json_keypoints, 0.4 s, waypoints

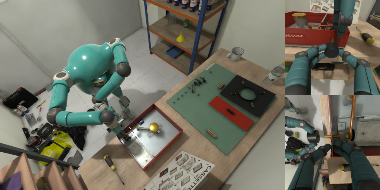R 584 -153 80, 0 0 -100, 100 1 0, 6, tips 0 -12 146, 12 10 147, -12 11 147. L 520 -134 49, 94 1 -34, 1 -100 0, 28, tips 0 22 145, 12 -22 146, -12 -23 146. Base. Camera 993 -152 972, -49 27 -83, 64 76 -13
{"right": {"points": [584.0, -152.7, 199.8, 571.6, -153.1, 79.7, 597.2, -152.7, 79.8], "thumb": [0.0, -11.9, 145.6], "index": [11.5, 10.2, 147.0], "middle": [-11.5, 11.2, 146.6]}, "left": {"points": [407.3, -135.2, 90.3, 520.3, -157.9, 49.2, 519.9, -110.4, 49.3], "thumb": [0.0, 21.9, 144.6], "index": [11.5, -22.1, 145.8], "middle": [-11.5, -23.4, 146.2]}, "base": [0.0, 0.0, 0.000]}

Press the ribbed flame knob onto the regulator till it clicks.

{"right": {"points": [584.0, -152.7, 199.8, 574.4, -153.1, 79.8, 594.4, -152.8, 79.9], "thumb": [0.0, -2.2, 142.3], "index": [11.5, -0.2, 144.2], "middle": [-11.5, 1.0, 144.2]}, "left": {"points": [407.3, -135.2, 90.3, 520.2, -150.5, 49.2, 519.9, -117.8, 49.3], "thumb": [0.0, -14.4, 125.3], "index": [11.5, 9.5, 131.0], "middle": [-11.5, 10.1, 130.5]}}
